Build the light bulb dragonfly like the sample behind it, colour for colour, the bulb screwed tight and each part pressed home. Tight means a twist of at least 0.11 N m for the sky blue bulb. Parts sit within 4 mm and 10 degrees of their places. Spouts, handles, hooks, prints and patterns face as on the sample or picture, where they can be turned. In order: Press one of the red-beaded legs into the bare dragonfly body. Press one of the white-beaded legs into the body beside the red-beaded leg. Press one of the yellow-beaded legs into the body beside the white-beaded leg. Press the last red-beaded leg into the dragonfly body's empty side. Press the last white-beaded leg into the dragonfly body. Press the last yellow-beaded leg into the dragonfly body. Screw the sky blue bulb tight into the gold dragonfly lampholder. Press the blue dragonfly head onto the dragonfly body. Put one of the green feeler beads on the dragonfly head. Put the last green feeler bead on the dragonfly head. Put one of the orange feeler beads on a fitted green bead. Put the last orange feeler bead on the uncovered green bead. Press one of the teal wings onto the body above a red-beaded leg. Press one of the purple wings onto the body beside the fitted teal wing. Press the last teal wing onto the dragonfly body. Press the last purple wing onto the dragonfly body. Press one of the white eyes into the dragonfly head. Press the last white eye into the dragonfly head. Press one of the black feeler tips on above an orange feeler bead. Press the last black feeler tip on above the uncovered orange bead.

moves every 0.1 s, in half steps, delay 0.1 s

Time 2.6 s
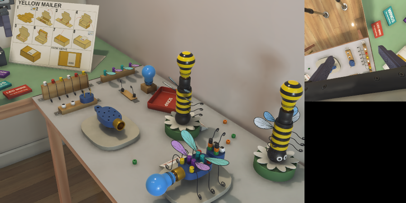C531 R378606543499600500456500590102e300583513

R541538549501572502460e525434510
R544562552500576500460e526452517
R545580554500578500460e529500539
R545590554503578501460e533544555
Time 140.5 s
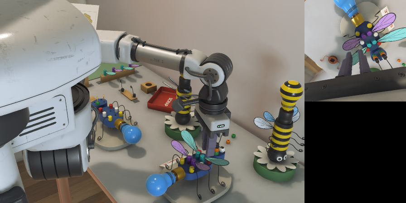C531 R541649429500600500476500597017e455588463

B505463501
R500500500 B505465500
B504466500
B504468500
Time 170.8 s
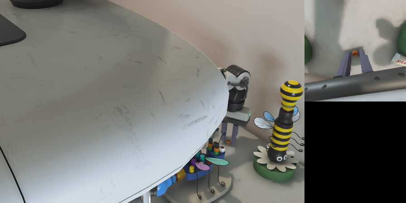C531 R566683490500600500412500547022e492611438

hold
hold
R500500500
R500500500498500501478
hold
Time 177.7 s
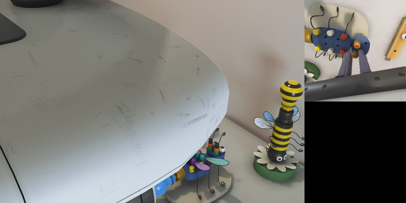C531 R459660522500600501414500551017e449601431

R500476500
R500450500
R500430500
R500434500
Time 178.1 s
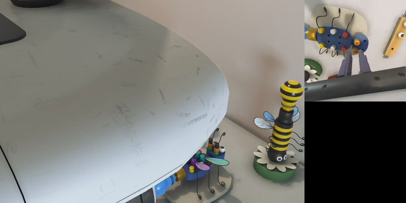C531 R459651522500600501414500551017e450597431

R501458502
R501482502
R500494500
hold
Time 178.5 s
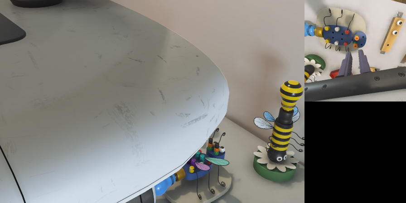C531 R460645522500600501414500551017e451594432

hold
hold
B500501500
B500504500
B500507500
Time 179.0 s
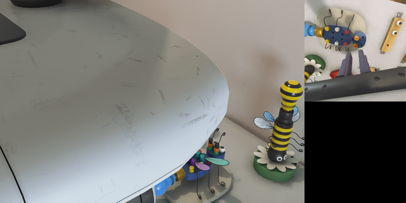C531 R459645522500600501414500551017e450594432

B500510500
B500513500
B500517500
B500520500
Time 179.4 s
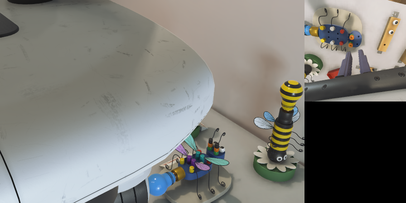C531 R456645526500600501414500551017e447594436

B501522500
B501525501
B500527501
B500530500
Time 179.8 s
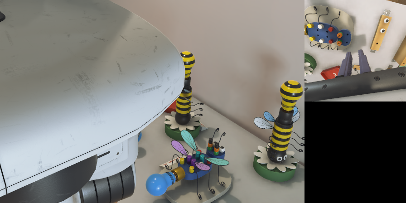C531 R449645535500600501414500551017e441594444

B500532500
B501535500
B501537500
B501539500
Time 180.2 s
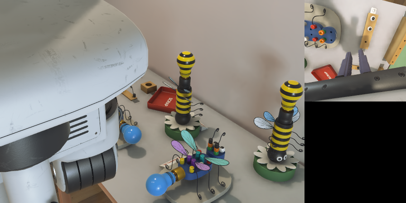C531 R441645546500600501414500551017e432594456

B500540501
B500541501
B500543501
B501544500
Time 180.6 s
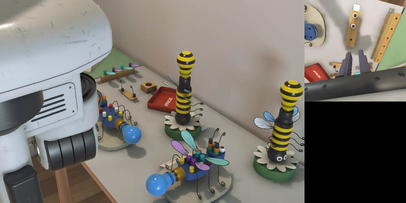C531 R430645560500600501414500551017e421594470

B501546500
B501546500
B500547501
B500547501
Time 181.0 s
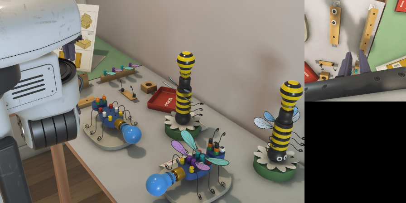C531 R418645576500600501414500551017e410594485

B500547500
B501547500
B501547500
B501547501
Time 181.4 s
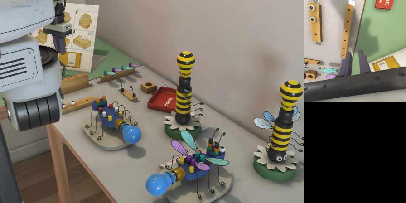C531 R406645591500600501414500551017e398594501

B500546501
B500545501
B500544500
B501543500
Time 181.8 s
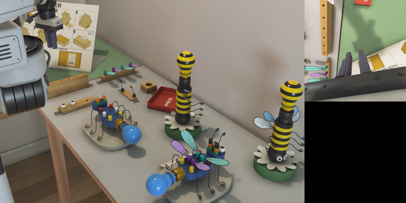C531 R394645606500600501414500550017e386594516

B501541500
B501539500
B500538500
B500536501
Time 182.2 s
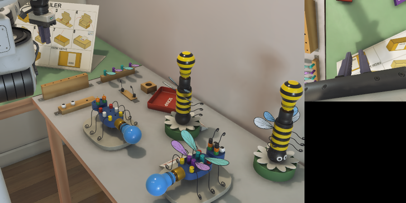C531 R384645620500600501414500550017e376594529

B500534501
B501531500
B501529500
B500526500
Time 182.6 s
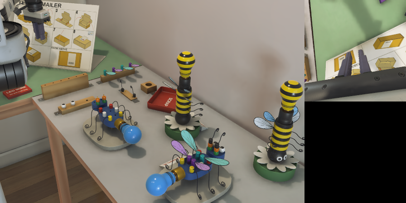C531 R375645631500600501414500550017e367594540

B500523501
B500521500
B500518500
B500515500
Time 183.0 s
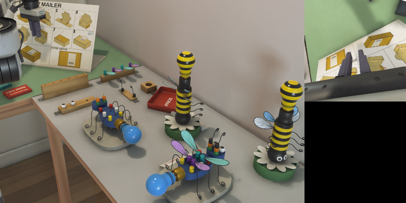C531 R370645638500600500414500550017e362594547

B500512500
B500509500
B500506500
hold
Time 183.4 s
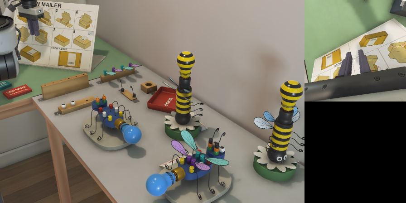C531 R367645641500600500413500550017e359594550

hold
hold
R507500497500504500500
R518500492500512500504
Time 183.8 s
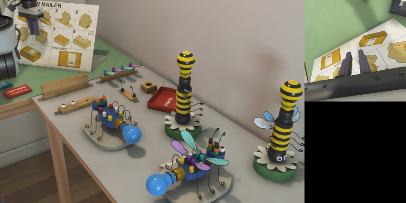C531 R367645641500600501414500551017e359594550

R545500479498532501500
R574498465498552501500
R598498454498566501500e477498489
R611500448499576503500e486496493
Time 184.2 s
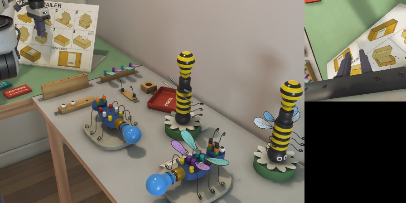C531 R381645634499600500435500576021e354594548

R618500445499580503500e497498499
R620498446499582503500e509498505
R619500447499582503500e517496508
R619500447499582503500e526498512
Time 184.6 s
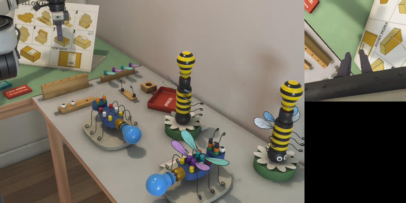C531 R406645623496600501489499599021e355594548

R619500447499580503500e534496515
R619506447499580503500e539502517
R619528447501580502500e542512518
R617552448501580502500e547526520
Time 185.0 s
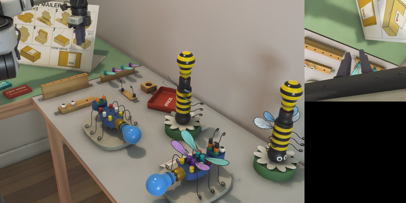C531 R431647611494600503546500589021e363594552

R606574453501572502500e549536519
R590580460503560501500e545536516
R559566475503540501500
R531538486502522499500
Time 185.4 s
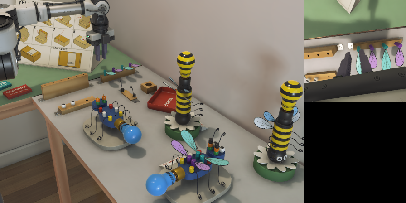C531 R449662603494600507580500561021e372601555

R511518495
hold
hold
R500498500500500500500
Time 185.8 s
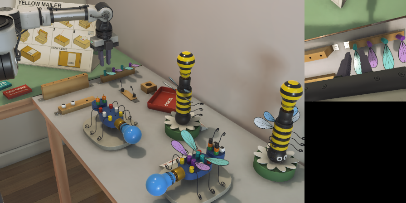C531 R451665602495600507582500558021e372602555

R498502501
R498522505
R495542509500502500500
R496542506
R498528501
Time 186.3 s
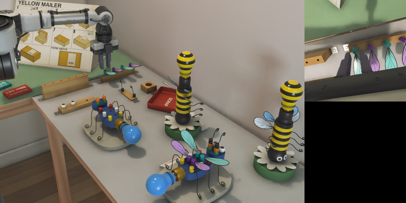C531 R450671603495600507582500557021e373606555

R498516501
R498512501
hold
R500502500
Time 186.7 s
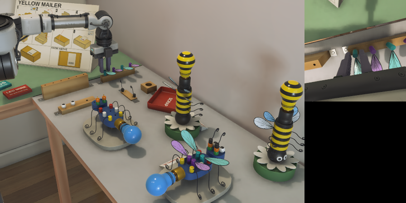C531 R450674603495600507582500557021e373608555

R500500500498500501479
hold
R500500500500500500500
hold
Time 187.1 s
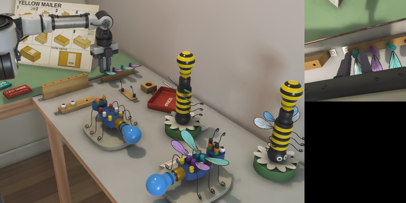C531 R450674603495600507582500557016e373608555

hold
hold
hold
hold
R502490499
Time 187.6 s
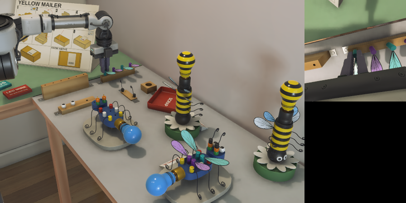C531 R450674603495600507582500557010e373608555

R503476496e501482502
R506448484500506500500e490468498
R508426465499516498500e483460497
R513412432497532499500e474456492
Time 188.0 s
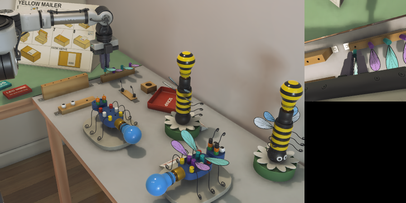C531 R451664600496600507585500553010e371602555

R517412404497548499500e473456490
R518412383497560499500e475456490
R520422372496564500500e478464490
R518446368496566500500e489478494
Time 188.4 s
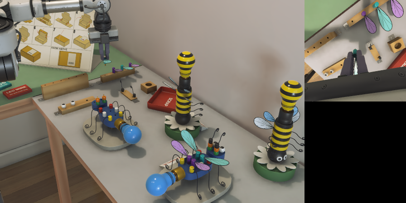C531 R454646577499600507599500516010e366593553

R519474370496568500500e495496498
R517492371496568500500e503504501
R517498371494568501500e511508506
R517500371494568501500e524506509
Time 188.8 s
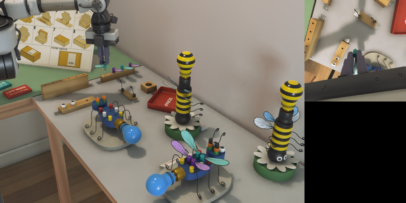C531 R457643550501600504595500468010e366593553

R517502371495566503500e539506513
R518514373496566502500e547510516
R517530375496566502500e557520518
R515554389496558502500e560528516
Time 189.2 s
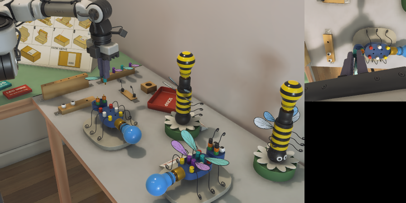C531 R460646523501600502569501428010e375594556

R511570406496548502500
R509558438498532501500
R504536467499516498500
R501516488500506500500
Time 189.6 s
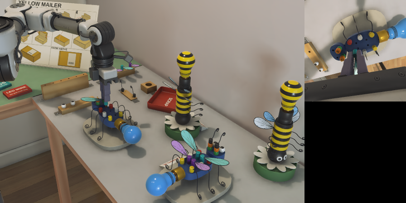C531 R462657509500600500549500413010e385601558

hold
hold
hold
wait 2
R501500502
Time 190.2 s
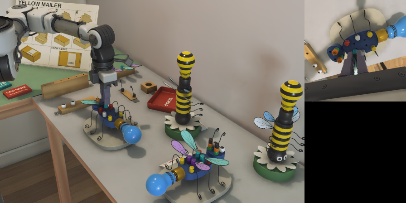C531 R462658509500600500548500412010e385601558

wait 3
R499502498
R497504495
R499508494499500498500
R500510496
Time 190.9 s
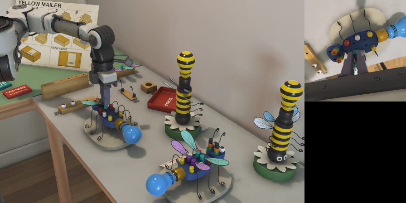C531 R462659508500600500548500412010e385601558

R499512498
R500512500
R500512500
R500512500
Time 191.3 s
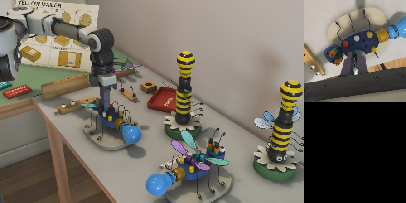C531 R462661508500600500548500412010e385603558

R500512500
R500512500
R500512500
R500518500
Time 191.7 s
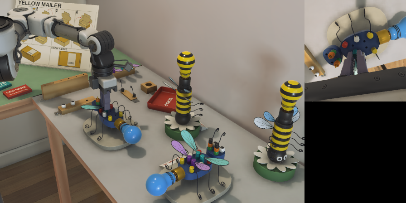C531 R462662508500600501548500412010e386603558

R500522500
R501526502
R501502502500500500500
hold
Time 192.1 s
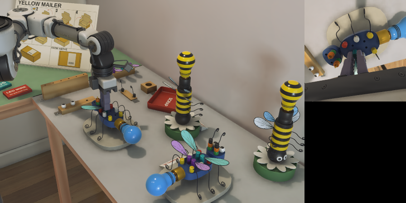C531 R462663508501600501548500412010e385604558

R501502502498500501500
hold
hold
hold
hold
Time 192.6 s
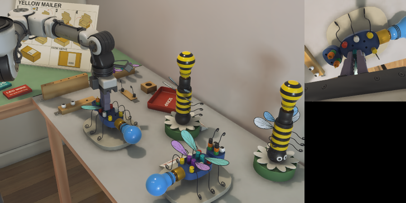C531 R462663508500600500548500412010e386604558

R499500503
R499498503
R499500503
R501504502
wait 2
R500500500500500500500
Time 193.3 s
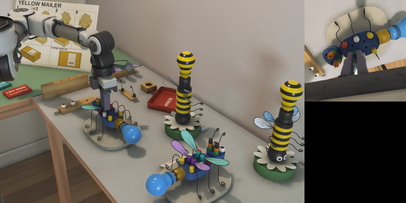C531 R462663508500600500548500412010e386604558

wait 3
R501500502500500500510
R500500500500500500507
hold
hold
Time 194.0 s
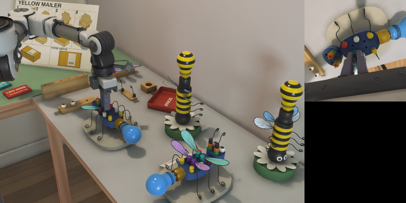C531 R462663508500600500548500412013e386604558

hold
R501494502
R500482504500498500505
R498456523499490498500
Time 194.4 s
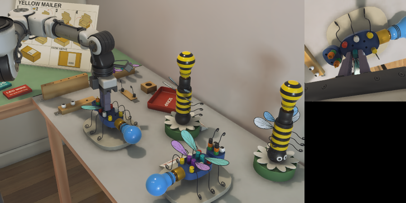C531 R462662508500600500548500412017e385603558

R497434546499480498500
R497436579500464500500
R498456605502450499500e448474489
R497478625502440499500e448482487
